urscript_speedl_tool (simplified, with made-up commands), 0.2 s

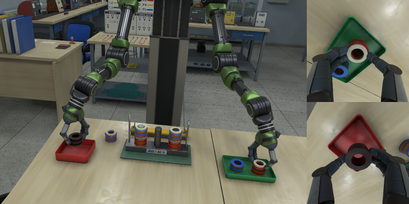R -300 647 998, 0 100 1, 65 0 76, 51, tips 0 -34 145, 12 34 147, -12 34 147. L 480 677 922, 0 100 0, 49 0 -87, 42, tips 0 30 145, 12 -30 146, -12 -30 146. Base. Camera 1491, 2 42 91, 100 -5 0

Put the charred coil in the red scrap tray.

right: speedl(in_tool([0.002, 0.003, 0.115, 0.00, 0.00, 0.00]), a=5)
right: rq_move(182)
right: set_thumb([0.000, 0.000, 0.000])
right: set_index([0.000, 0.000, 0.000])
right: set_middle([0.000, 0.000, 0.000])
left: speedl(in_tool([0.000, 0.000, 0.000, 0.00, 0.00, 0.00]), a=5)
left: rq_move(198)
left: set_thumb([0.000, 0.035, 0.010])
left: set_index([0.000, -0.030, 0.007])
left: set_middle([0.000, -0.030, 0.007])
set_base([0.000, 0.000, 0.00])
